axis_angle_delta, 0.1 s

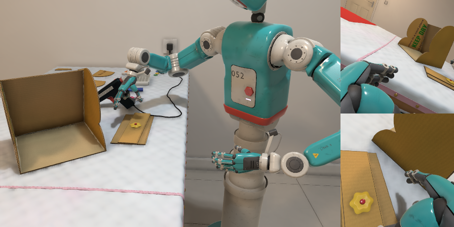R 310 -286 84, -11 29 -95, 97 -17 -16, 63, tips 11 -3 82, 16 87 72, 3 88 77, -7 25 39, -14 25 36. L 275 98 57, -17 -97 -16, -99 17 -2, 63, tips 10 8 81, 14 -69 82, 3 -70 83, -8 -70 80, -19 -69 68. Camera 795 476 435, -60 -69 -40, -76 65 0

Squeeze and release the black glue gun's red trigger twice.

right position: -0.2 -1.2 0.1; rotation: -0.75 0.59 0.31 9.7; thumb: 0.0 -0.1 0.0; index: 0.0 0.0 0.0; middle: -0.1 0.0 0.0; ring: 0.0 0.0 0.0; little: 0.0 0.0 0.0
